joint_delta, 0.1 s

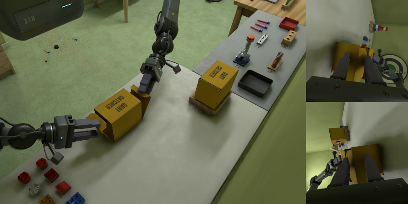R joints 74 68 -120 123 8 8 -42, 401 -107 97, 34 87 -36, 0 -38 -92, 36. L joints 75 71 -121 123 8 10 -42, 399 124 97, 35 -87 -36, 0 -38 92, 36. Torso joints 545. Base. Camera 821 -314 742, -43 50 -76, 73 68 4

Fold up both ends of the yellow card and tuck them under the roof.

R471479503481539515501499 L470478502482543515503499 B500500500
